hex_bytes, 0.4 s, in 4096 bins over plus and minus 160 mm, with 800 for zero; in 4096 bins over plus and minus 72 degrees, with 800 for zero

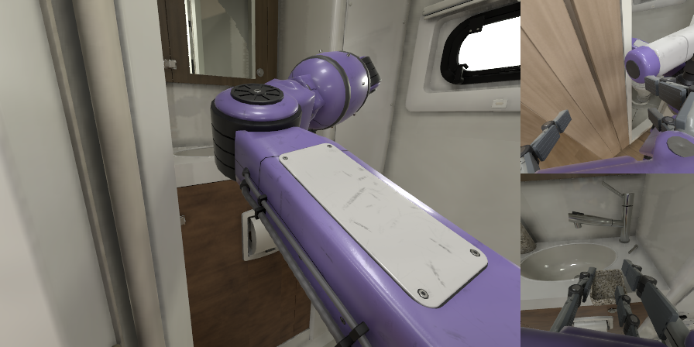R 105 36 701, -42 43 80, 91 24 35, 44. L -260 -4 -90, 34 45 82, 92 0 -38, 128. Camera 128, 0 26 96, 100 0 0

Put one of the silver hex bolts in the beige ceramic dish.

68789F6E38EC87CB9B984800800800800800800000
